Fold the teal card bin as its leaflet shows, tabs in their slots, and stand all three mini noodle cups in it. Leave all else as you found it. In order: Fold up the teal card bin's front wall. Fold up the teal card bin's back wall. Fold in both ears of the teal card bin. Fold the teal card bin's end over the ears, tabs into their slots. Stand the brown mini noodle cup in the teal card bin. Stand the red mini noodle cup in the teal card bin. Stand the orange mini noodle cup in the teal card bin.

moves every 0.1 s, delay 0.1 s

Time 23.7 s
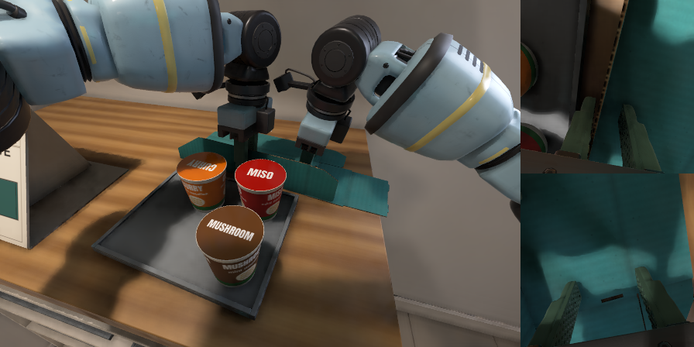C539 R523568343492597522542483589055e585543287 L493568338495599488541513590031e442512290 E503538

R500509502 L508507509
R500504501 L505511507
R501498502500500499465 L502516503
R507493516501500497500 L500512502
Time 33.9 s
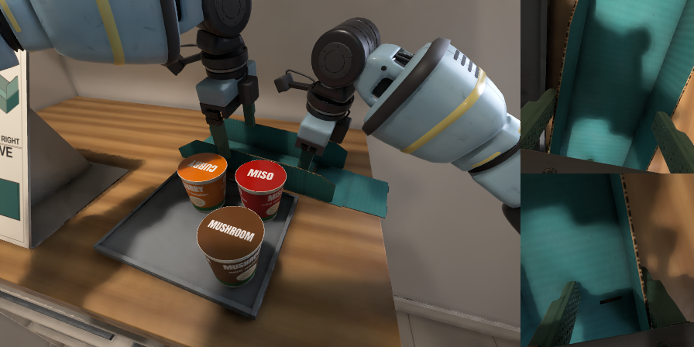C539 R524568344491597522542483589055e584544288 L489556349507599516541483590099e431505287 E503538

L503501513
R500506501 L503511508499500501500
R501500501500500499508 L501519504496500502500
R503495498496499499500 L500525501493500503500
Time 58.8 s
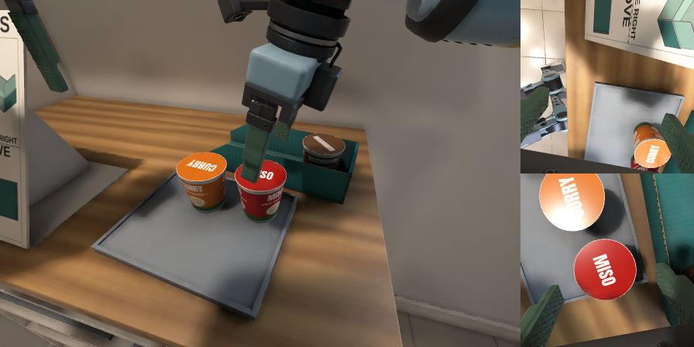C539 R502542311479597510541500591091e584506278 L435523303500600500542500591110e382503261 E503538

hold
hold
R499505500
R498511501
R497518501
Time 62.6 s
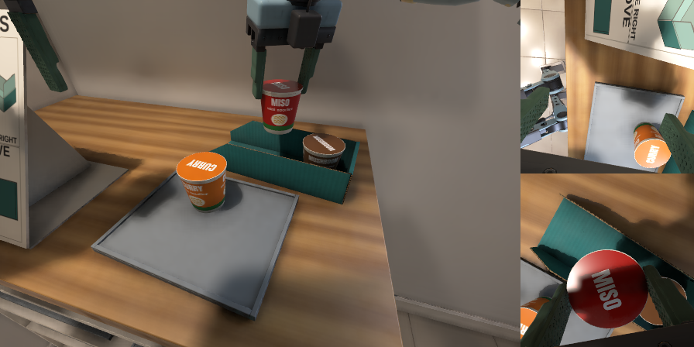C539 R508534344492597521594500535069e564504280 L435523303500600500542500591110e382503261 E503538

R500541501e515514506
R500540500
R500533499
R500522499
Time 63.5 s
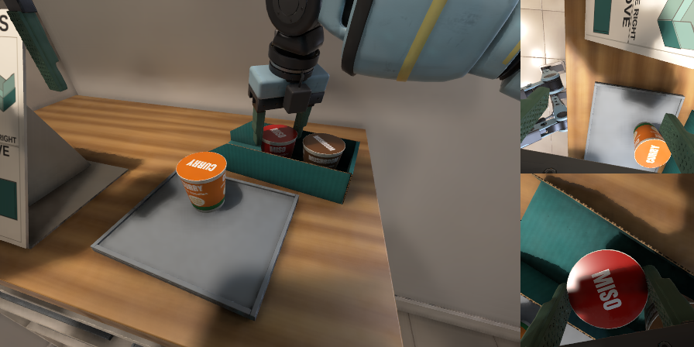C539 R508554344492597521594501535069e571512283 L435522303500600500542500591110e382503261 E503538

R500501500500500500514
R500501500500500500510
hold
hold
R500497500
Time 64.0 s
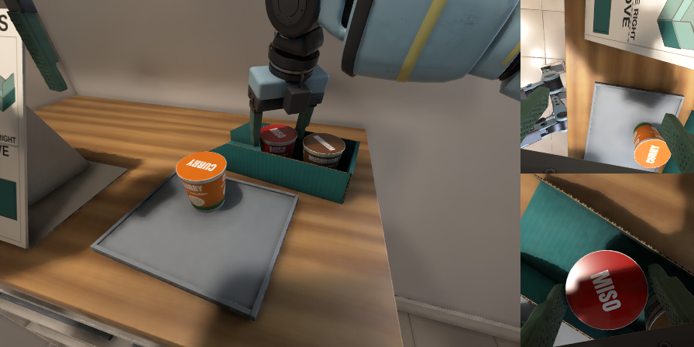C539 R508554344492597521594500535079e571512283 L435522303500600499542500591110e382503261 E503538

R500491500
R498482498501500500500
R496474496502500500500
R491473489504500501503
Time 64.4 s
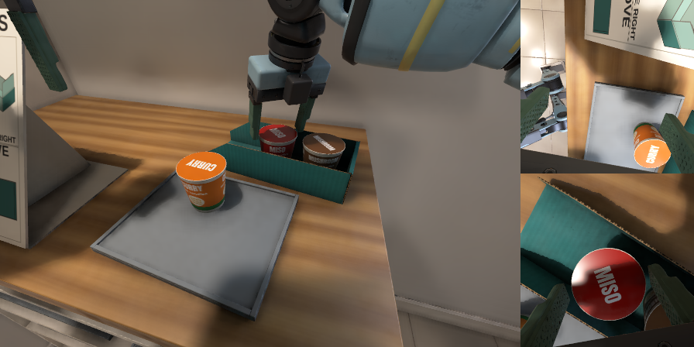C539 R508551343492597521594500535079e571511283 L435522303500600499542500591110e382503261 E503538

R484480480507500503500e508483491
R477489472510500504503e512488493
R472495465512500504500e512497497
R470498462512500505503e507502500
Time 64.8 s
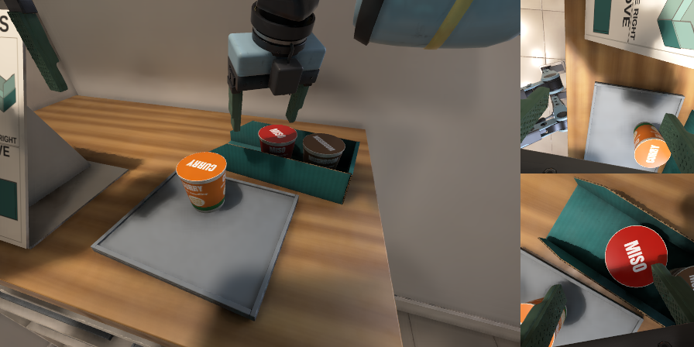C539 R500542334488593533594500535086e573505280 L435523303500600500542500591110e382503261 E503538

R469499462513500505500e502505502
R470499464513500505500e496503502
R471499464512500505500e490503503
R477499471509500504504e490505504
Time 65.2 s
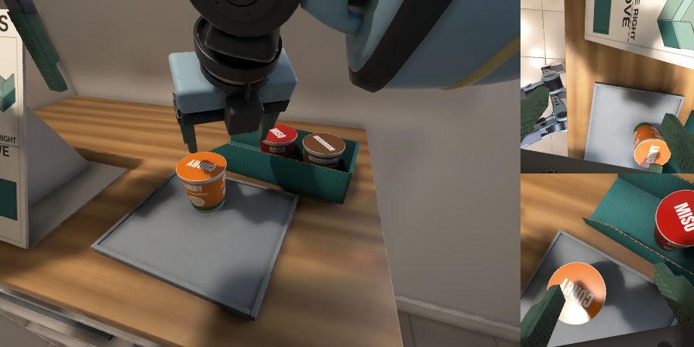C539 R488541318481584551594500535089e574506280 L435522303500600499542500591110e382503261 E503538

R484499480506500502500
R491500489504500501500
hold
hold
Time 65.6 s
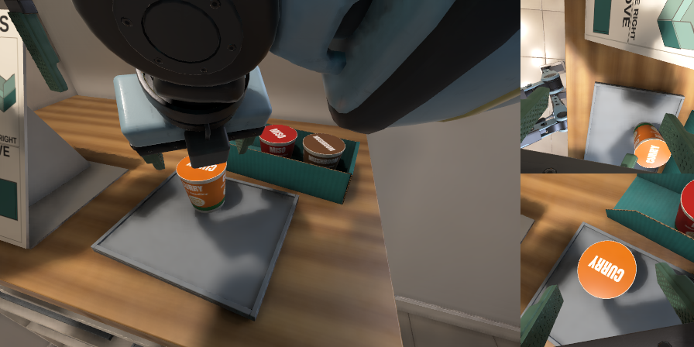C539 R482541310479578558594500535093e570507281 L435523303500600500542500591110e382503261 E503538

hold
R499505504
R497511508
R495519513
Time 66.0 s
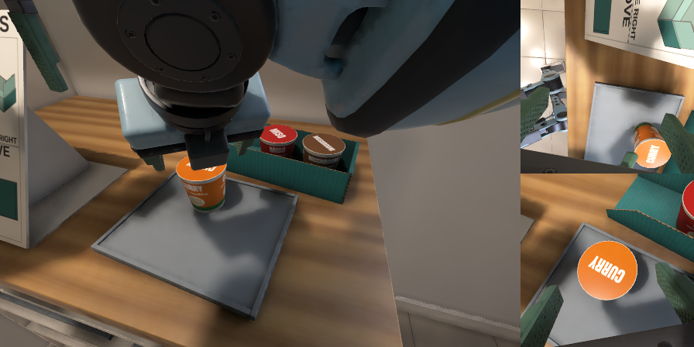C539 R481542311478579558594500535093e570507281 L435523303500600500542500591110e382503261 E503538

R493524517
R494522515
R496515510
R498506504
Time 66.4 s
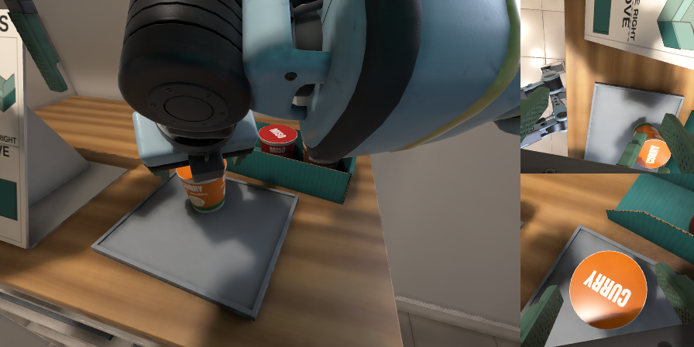C539 R479551317479579558594500535093e568513284 L435523303500600499542500591110e382503261 E503538

R500502501
hold
R500500500500500500471
hold
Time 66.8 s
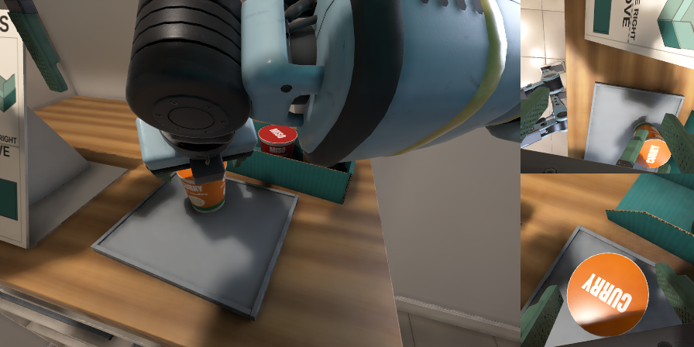C539 R479552318478579558594500535093e567514284 L435523303500600500542500591110e382503261 E503538

hold
hold
hold
hold
R500500500500500500493
R500500500500500500504
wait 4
R500492500
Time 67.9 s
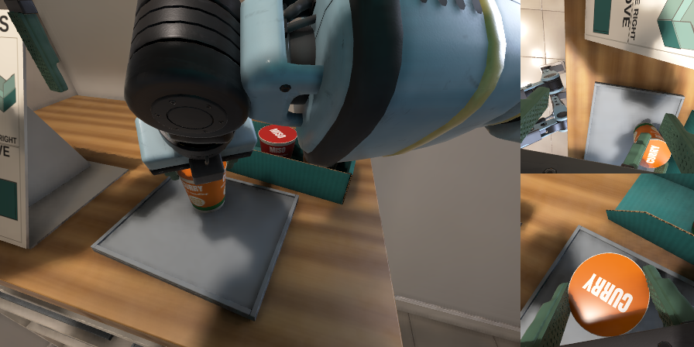C539 R478552318478579558594500535070e567514284 L435523303500600499542500591110e382503261 E503538

R500483500e500490496
R500469500e499483493
R500459501e497480491
R500457507
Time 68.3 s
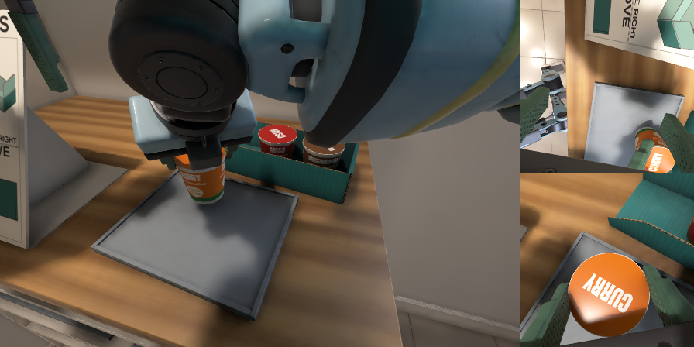C539 R479547318478579558594500535070e567510283 L435523303500600499542500591110e382503261 E503538

R501464516
R502478530
R503491542
R504500549e491509504
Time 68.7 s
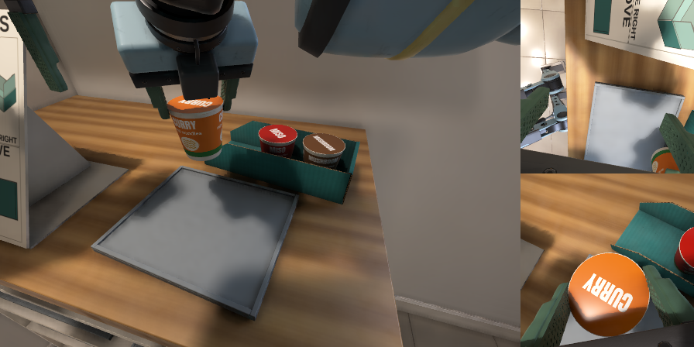C539 R479531323479579558594500535070e564505280 L435523303500600500542500591110e382503261 E503538

R508502551e491509504
R515502547e496511505
R520502539e503509504
R520502528
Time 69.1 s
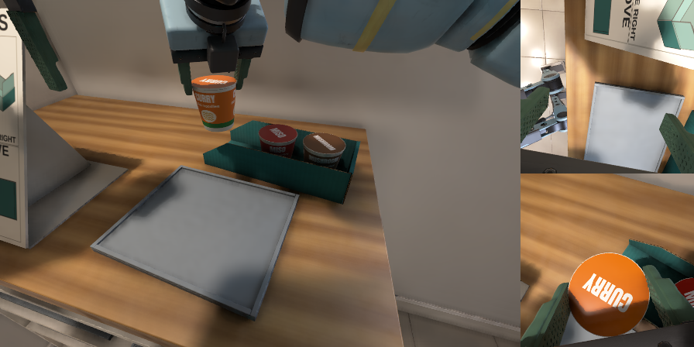C539 R482530345479579557594500535070e561509282 L435522303500600500542500591110e382503261 E503538

R515501517
R507501508
hold
hold
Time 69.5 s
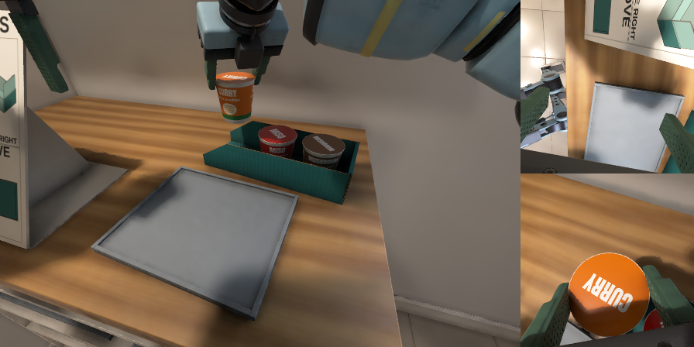C539 R488531354478579558594500535070e562512283 L435523303500600500542500591110e382504261 E503538

hold
R501508499
R500518499
R500532500
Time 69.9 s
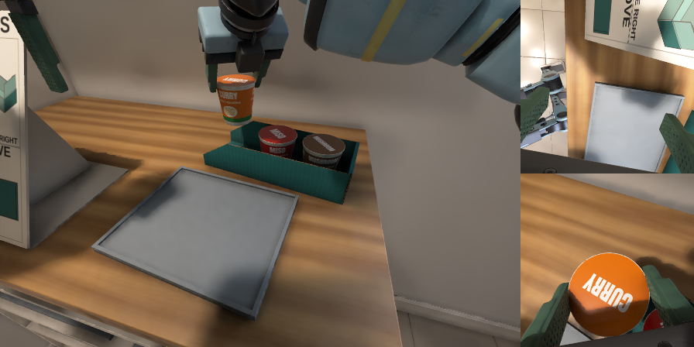C539 R489533354479579558594500535070e563512284 L435523303500600500542500591110e382504261 E503538

R500541501e512518505
R500541500e509516505
R501534500
R500522499
